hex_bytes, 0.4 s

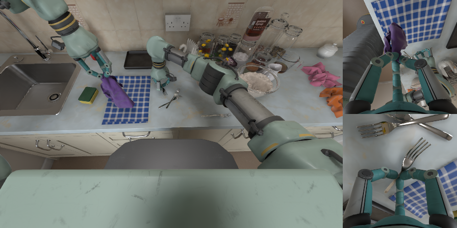R -57 546 490, -1 100 0, -93 -1 -36, 5, tips 0 -13 132, 8 4 131, -8 4 131. L -239 326 361, 21 98 0, -33 7 94, 2, tips 0 3 145, 11 -4 148, 0 -12 142. Base. Head 0 60. Camera 1485, 0 87 50, 100 0 0

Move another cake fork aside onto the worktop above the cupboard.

85F7BE7EF80280578FFFF8008197F88118028077F0803806800800800800800800AFA800800800800800800800800800800800800800800
